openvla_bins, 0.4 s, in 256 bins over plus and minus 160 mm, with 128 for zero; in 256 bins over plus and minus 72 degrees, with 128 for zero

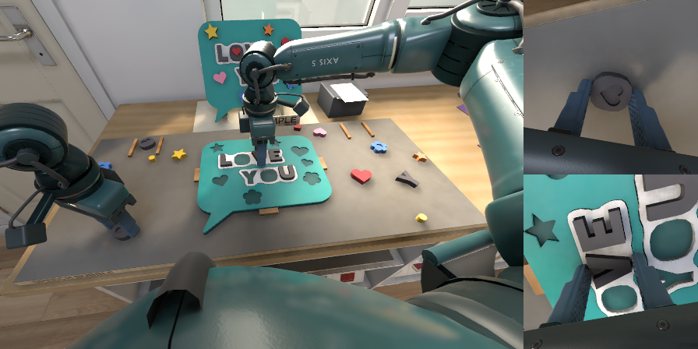R -4 -52 519, -1 67 74, 13 74 -66, 44. L -264 97 392, 0 67 74, -95 -22 20, 39. Base. Head -16 48. Camera 390, 0 -67 -74

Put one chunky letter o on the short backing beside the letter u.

140 120 115 128 126 126 112 138 109 115 128 132 132 73 128 128 128 128 128
